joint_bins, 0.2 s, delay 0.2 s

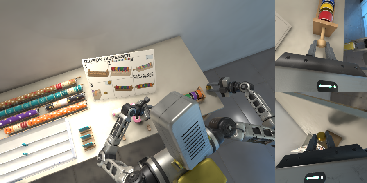R joints 111 133 -116 117 -65 54 56, 288 -450 66, 67 41 -62, -71 8 -70, 29. L joints 41 19 -50 110 76 -79 146, 349 -69 61, -15 -71 -68, -98 20 1, 28. Torso joints 338. Base. Camera 33 197 1145, 40 -21 -90, -53 -85 -4

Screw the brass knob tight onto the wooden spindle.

128 128 126 128 129 128 127 47 128 128 128 128 128 128 128 46 128 128 128 128
